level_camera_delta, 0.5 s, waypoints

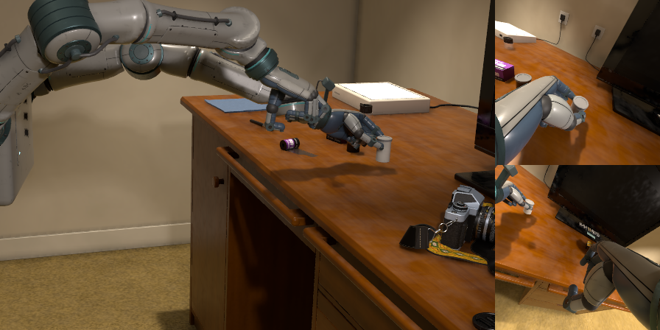R 104 374 1492, 8 100 5, 100 -8 6, 23, tips 17 18 106, 17 77 105, 6 36 87, -9 31 78, -19 32 70. L 308 466 1771, 72 53 -45, -53 0 -85, 2, tips 16 -41 122, 15 -82 123, 6 -34 75, -8 -29 66, -17 -31 59. Camera 525, 1 28 96, 100 -3 0

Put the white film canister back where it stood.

R500500500500500500499t500499500i500500500m500500500r500500499l500500500 L509517510500498500498t501492497i501507500m500501498r500500498l501500501
